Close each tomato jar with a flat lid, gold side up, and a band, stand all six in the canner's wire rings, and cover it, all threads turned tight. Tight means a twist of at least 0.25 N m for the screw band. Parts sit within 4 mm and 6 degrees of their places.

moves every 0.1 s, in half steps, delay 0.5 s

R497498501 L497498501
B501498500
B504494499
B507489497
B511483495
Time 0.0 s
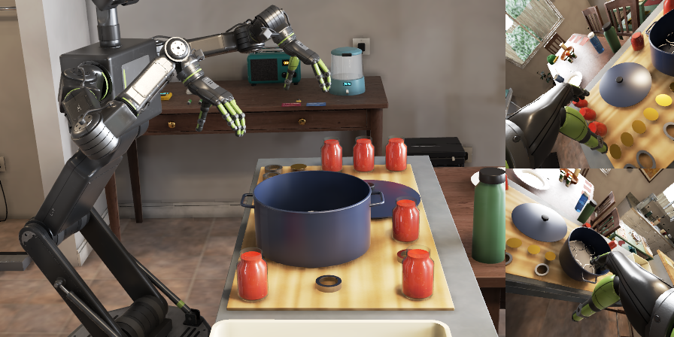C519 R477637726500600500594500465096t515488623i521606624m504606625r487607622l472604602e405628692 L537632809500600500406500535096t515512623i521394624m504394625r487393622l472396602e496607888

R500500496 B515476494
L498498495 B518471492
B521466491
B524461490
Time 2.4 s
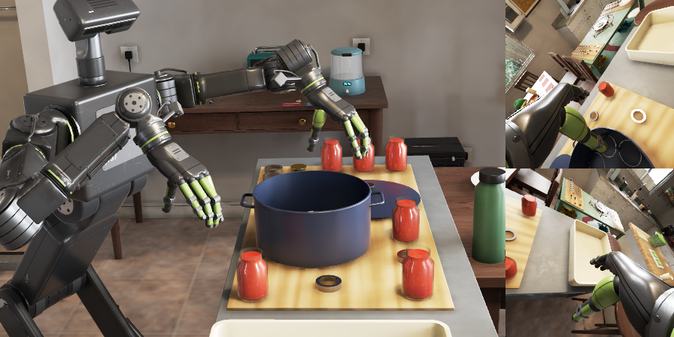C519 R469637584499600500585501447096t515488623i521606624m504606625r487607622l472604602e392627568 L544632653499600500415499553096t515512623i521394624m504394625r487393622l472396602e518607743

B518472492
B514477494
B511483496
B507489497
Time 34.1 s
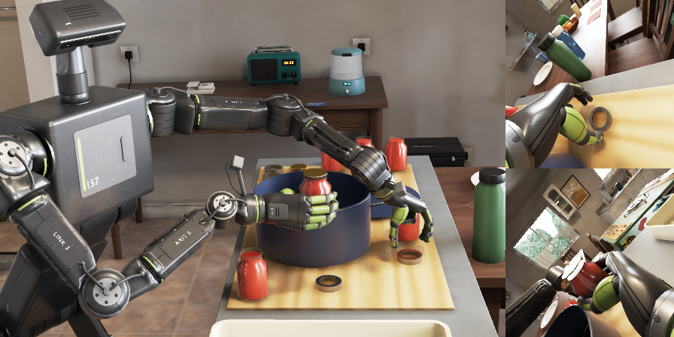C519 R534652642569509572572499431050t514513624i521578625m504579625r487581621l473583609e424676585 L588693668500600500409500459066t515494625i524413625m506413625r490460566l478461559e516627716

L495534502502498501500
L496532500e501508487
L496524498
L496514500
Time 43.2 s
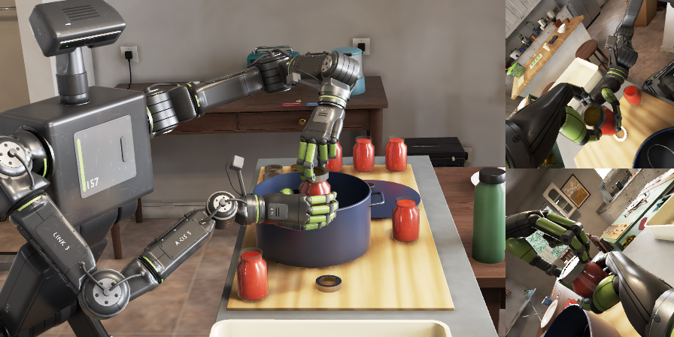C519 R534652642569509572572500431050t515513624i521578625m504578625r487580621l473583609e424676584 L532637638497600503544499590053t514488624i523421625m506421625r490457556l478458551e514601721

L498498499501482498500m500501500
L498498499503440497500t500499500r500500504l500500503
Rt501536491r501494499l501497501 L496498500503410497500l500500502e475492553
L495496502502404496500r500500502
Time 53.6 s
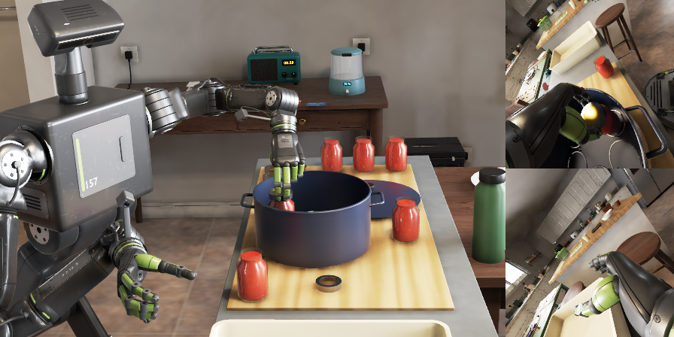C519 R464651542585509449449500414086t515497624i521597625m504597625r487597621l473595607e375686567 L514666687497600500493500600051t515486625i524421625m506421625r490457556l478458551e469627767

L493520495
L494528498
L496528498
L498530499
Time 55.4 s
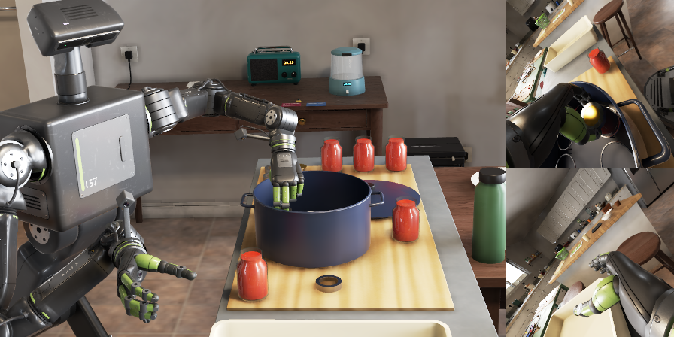C519 R464651542585509449449500414086t515497624i521597625m504597625r487597621l473595607e375686567 L513678686497600500493500600051t514487624i524421625m507421625r490457556l478458551e468627767

L499498497t501498500i499501500r500501503
L499484497r500499505l500500502
L497460497t500498500i500501500l500500503
L495432487500506500500t500495500i500501500m500502500r500501504l500500504
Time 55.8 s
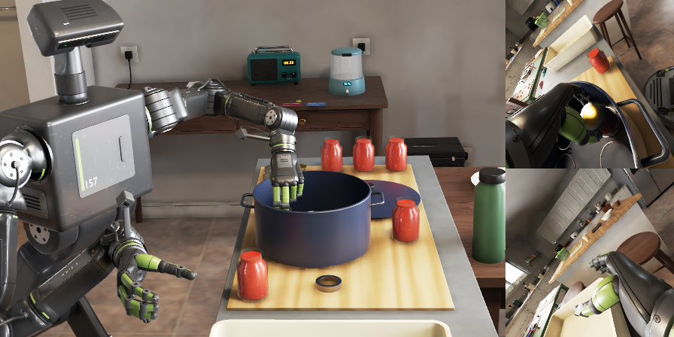C519 R464651542585509449449500414086t515497624i521597625m504597625r487597621l473595607e375686567 L513678687497600500492500600062t514492624i524416626m507415625r490457556l478458551e468627767

L490410472500514500500t500498500i500501500r500500502l500500502
L483414447501524498500r500501501l501500502
L473436421500532500500r500500501
L466468401498538499500
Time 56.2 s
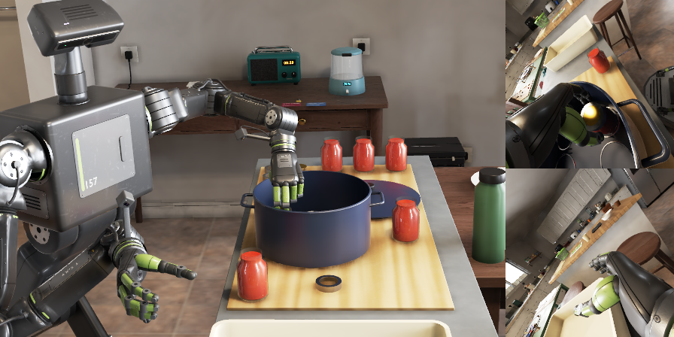C519 R464651542585509449449500414086t515497624i521597625m504597625r487597621l473595607e375686567 L513678686497600500492500600068t515495624i524412626m507412625r490459561l479461556e468627767

L464500391498540499500
L462524390498540499500
L463536393498540499500e590454410
L463542397498538499500e584458401
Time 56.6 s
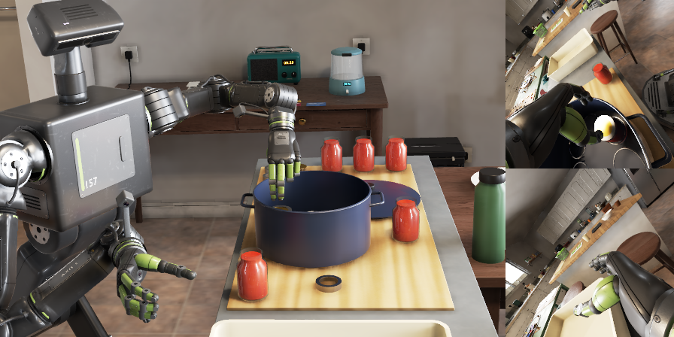C519 R464651542585509449449500414086t515497624i521597625m504597625r487597621l473595607e375686567 L511661681498600500502500600064t515492624i524413626m507414625r490459565l478461559e475624765

L465542403496534498500e572470392
L468538417496528500500e555482402
L476528438496520500500
L484516461498510499500
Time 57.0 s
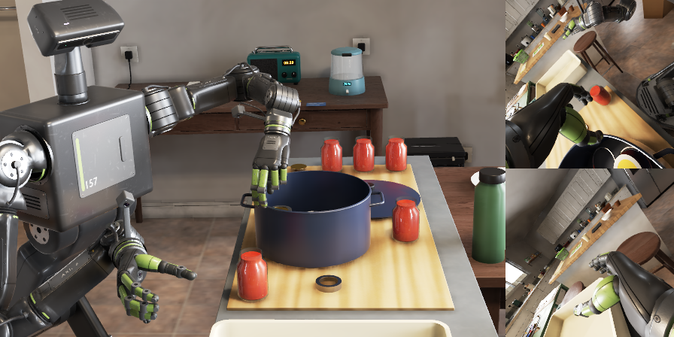C519 R464651542585509449449500414086t515497624i521597625m504597625r487597621l473595607e375686567 L504659658499600500531500595064t515492624i524413626m507414625r490459566l479461560e495613751

L494506484498504499500
hold
L499498502
hold
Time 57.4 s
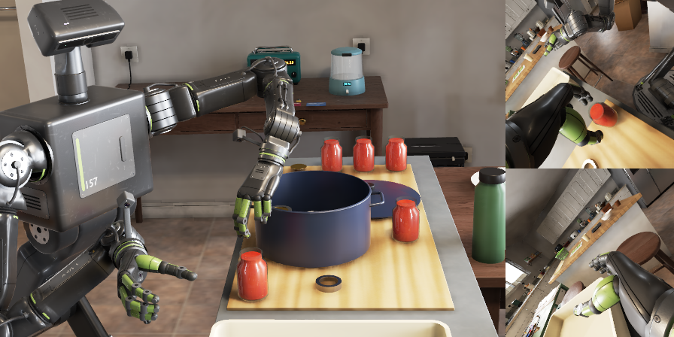C519 R464652542585510449449500414086t515497624i521597625m504597625r487597621l473595607e375686567 L498668637499600499554501584064t515492624i524413626m507414625r490459566l479461560e511606729

hold
hold
R497498501
L498498504
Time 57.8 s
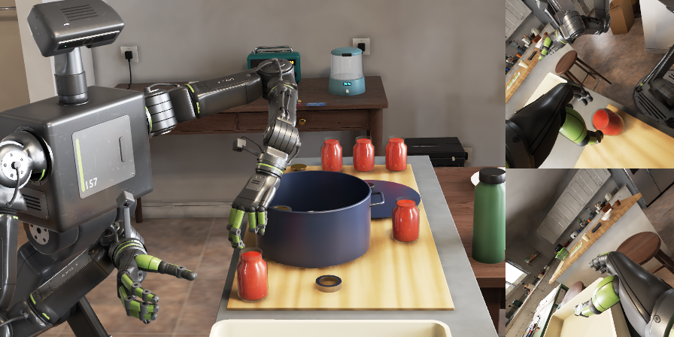C519 R464651542585509449449500414086t515497624i521597625m504597625r487597621l473595607e375686567 L496670632499600499559502581064t515492624i524413626m507414625r490459566l479461560e514606723

L498500504
hold
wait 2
L497514497
L498530495501500498500
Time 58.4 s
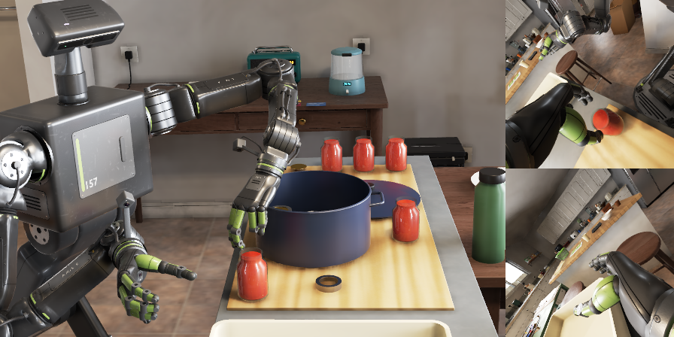C519 R464651542585509449449500414086t515497624i521597625m504597625r487597621l473595607e375686567 L496670632499600498558502581064t515492624i524413626m507414625r490459566l479461560e514606724

L500538496
L499536497
L496530498
L496518498
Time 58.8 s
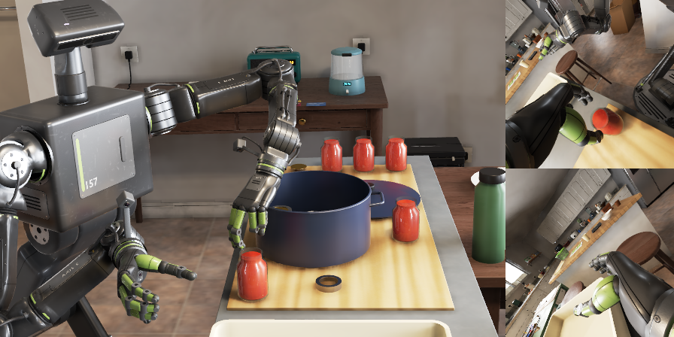C519 R464651542585509449449500414086t515497624i521597625m504597625r487597621l473595607e375686567 L496671632499600498558502581064t515492624i524413626m507414625r490459566l479461560e514606724

L498508499
hold
hold
Lt500493500i500505500m500506500
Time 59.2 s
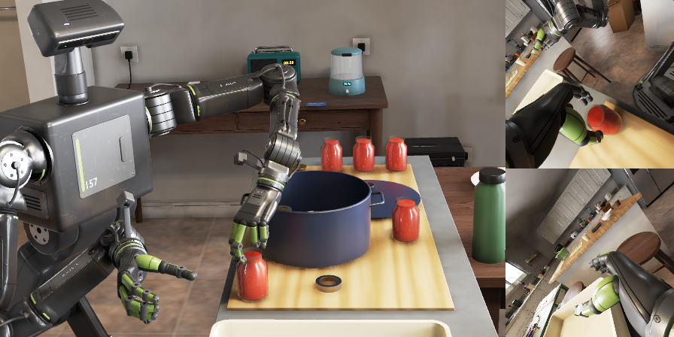C519 R464651542585510449449500414086t515497624i521597625m504597625r487597621l473595607e375686567 L496679632499600499558501581064t515492624i524413626m507414625r490459566l479461560e515609721

Lt500487500i500511500m500512500
Lt500488500i500512500m500512500
Lt500499500i500499500m500499500
Lt500496500i500498500m500498500r500500499l500500499
Lt501488499i500501500m500502499r500500497l500500497
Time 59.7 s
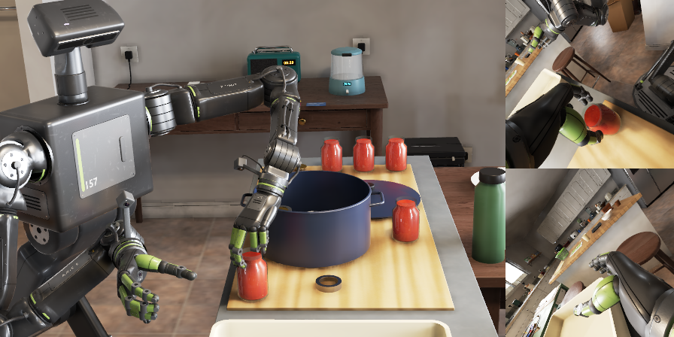C519 R464651542585509449449500414086t515497624i521597625m504597625r487597621l473595607e375686567 L496681631499600499558501581064t515492624i524413626m507414625r490459566l479461560e515610721

Lt501484498i499506499m499506498
Lr500500497l501500497
Lt501483497i499509499m500510498r500500497l501499497
hold
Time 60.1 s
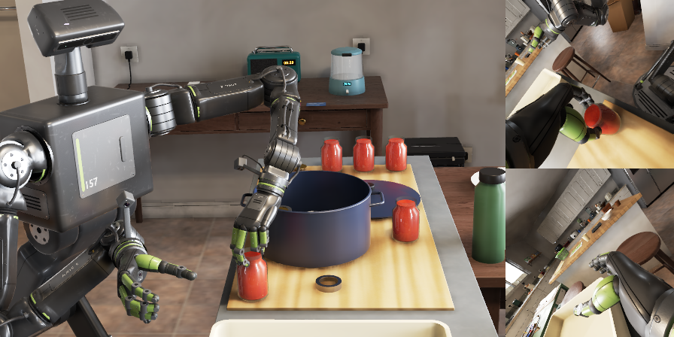C519 R464651542585509449449500414086t515497624i521597625m504597625r487597621l473595607e375686567 L496681632499600499558501581046t515485624i524423626m507424625r490459566l479461560e515610721

Lr500500497l500500498
Ll500500498
Lr500499497l500500498
hold
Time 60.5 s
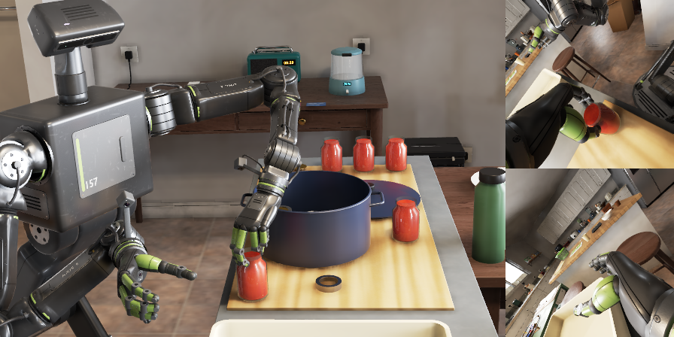C519 R464651542585509449449500414086t515497624i521597625m504597625r487597621l473595607e375686567 L496681632499600499558501581045t515482624i523422625m506422625r490460563l479461557e515610721

L496498500r500499498l500499498
hold
Lr499499499
hold
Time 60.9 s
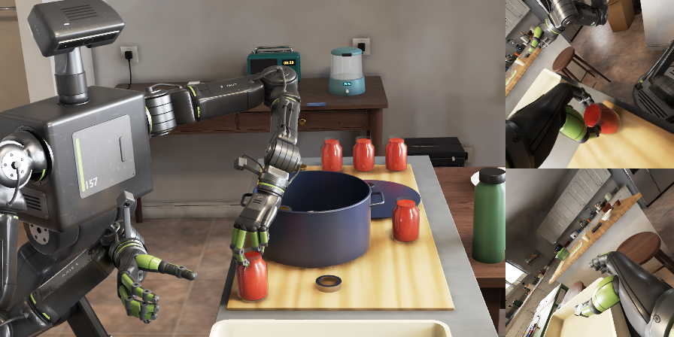C519 R464651542585509449449500414086t515497624i521597625m504597625r487597621l473595607e375686567 L496681631499600499558501581044t515482624i523423625m506423625r490460560l479460554e515610721

hold
R509486519 Lr500499499l500499500
R524476541500496500500
R543480568500492500500e563510531
R556494587500488500500e568512540 L499496502
R563500596501482498500e562510544 L502480501
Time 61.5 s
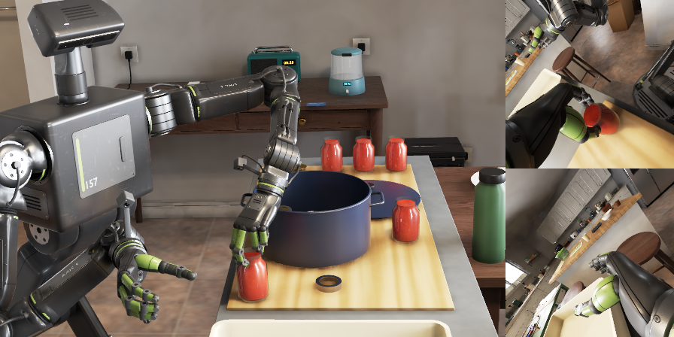C519 R464651542585509449449500414086t515497624i521597625m504597625r487597621l473595607e375686567 L496681631499600499558501581044t514482624i523423625m506423625r490458557l478459551e515610721

R564500599501474498500e549506538 L506460501500498500500
R563498598498466499500e537500526 L523436503500486500500
R561500596500458500500e526498515 L541418506500472500500
R562500594500450500500e520496500 L561410511501458498500
